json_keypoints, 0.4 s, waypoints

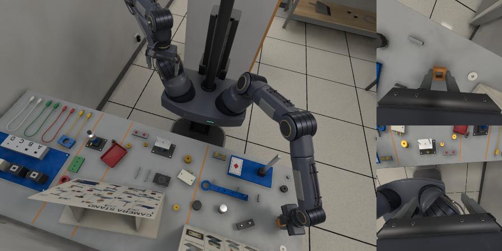R 157 -200 354, 0 0 -100, 0 -100 0, 110. L 563 473 32, 0 0 -100, 95 32 0, 31. Base. Camera 806 41 1002, -53 -8 -85, -26 96 7
{"right": {"points": [156.3, -200.3, 473.7, 156.6, -135.1, 353.9, 156.6, -265.1, 353.6]}, "left": {"points": [563.7, 472.6, 152.4, 587.3, 480.9, 32.3, 539.2, 464.7, 32.5]}, "base": [0.0, 0.0, 0.000]}

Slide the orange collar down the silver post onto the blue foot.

{"right": {"points": [156.1, -200.4, 473.8, 156.3, -135.1, 353.9, 156.4, -265.1, 353.6]}, "left": {"points": [532.1, 460.9, 227.6, 555.7, 467.7, 107.7, 508.7, 454.8, 107.6]}}
